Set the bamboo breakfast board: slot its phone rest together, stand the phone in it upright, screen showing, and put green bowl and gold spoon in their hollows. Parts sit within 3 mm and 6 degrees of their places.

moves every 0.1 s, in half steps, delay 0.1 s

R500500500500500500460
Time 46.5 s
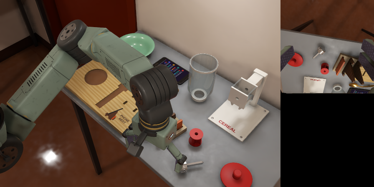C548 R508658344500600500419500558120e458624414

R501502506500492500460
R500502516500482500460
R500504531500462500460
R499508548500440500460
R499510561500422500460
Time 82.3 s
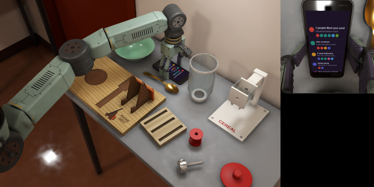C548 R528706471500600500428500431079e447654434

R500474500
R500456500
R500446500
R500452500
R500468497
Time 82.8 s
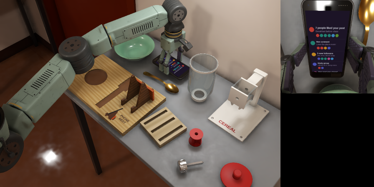C548 R528697472500600500428500431079e448649432

R500484500
R500492500
R500496500
hold
hold
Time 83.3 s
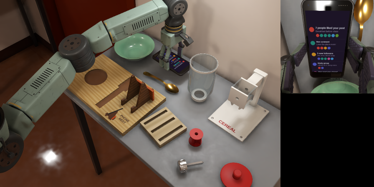C548 R528693471500600500428500431079e449648431

hold
R495486496
R492468491
R487440482
R481418472
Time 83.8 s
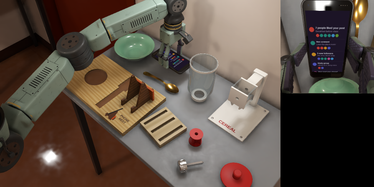C548 R527687469500600500428500431079e447645432

R478404467
R477402468
R478404470
R479412472
R485436480
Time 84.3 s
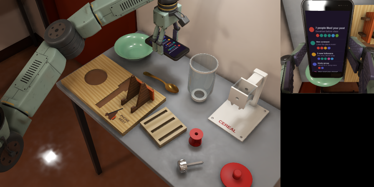C548 R521662461500600500428500431079e442632431

R492462488
R498482493
R498490496
hold
hold
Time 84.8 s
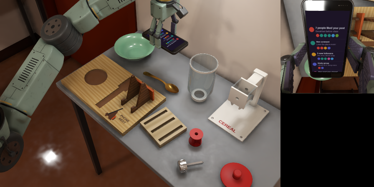C548 R520656459500600500428500431079e441629430

hold
B500499500
B499495500
B497490500
B496485500
B495480500
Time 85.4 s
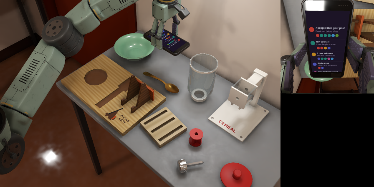C548 R521656457500600500428500431079e443629428

B493475500
B492470501
B491468501
B490464500
B490462500
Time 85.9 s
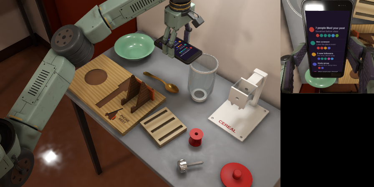C548 R533656443500600500428500430079e454629414

B490459500
B489458501
B488457501
B489458500
B489459500
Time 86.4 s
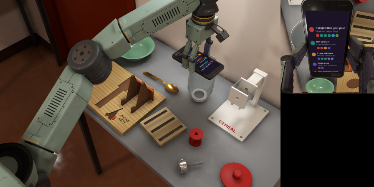C548 R548656425500600500428500430079e470629395

B489460500
B490461501
B491463501
B491467500
B492471500
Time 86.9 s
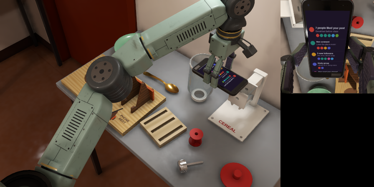C548 R561656409500600500428500430079e483629379

B493475500
B494479500
B496484500
B497489500
B499494500
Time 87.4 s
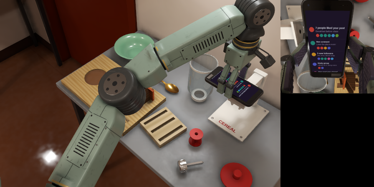C548 R568656401500600500428500430079e489629372

hold
hold
hold
hold
hold
hold
